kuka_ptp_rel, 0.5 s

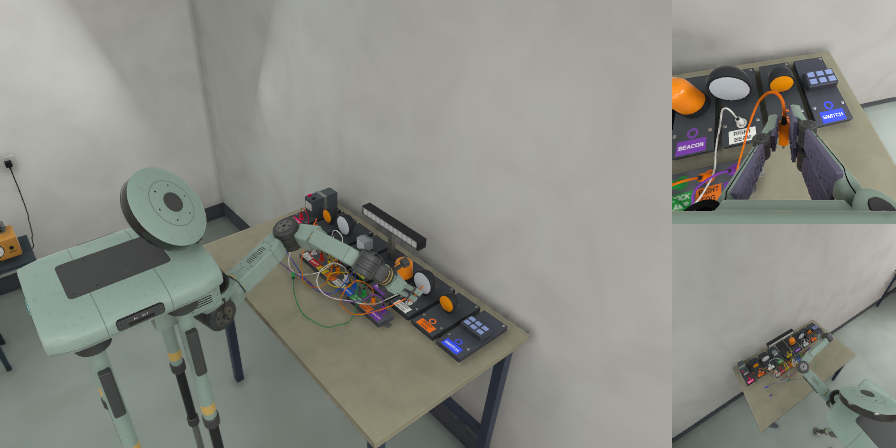R joints -15 109 80 98 113 82 -73, 790 -339 179, 70 -17 -70, -23 -97 0, 12. Torso joints 615. Base. Camera -176 -1238 1301, 49 68 -55, 80 -60 -1

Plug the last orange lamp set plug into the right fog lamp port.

PTP_REL {A1 13.51, A2 -4.91, A3 13.49, A4 -15.16, A5 14.96, A6 1.27, A7 -14.24}
GRIP(0.4)
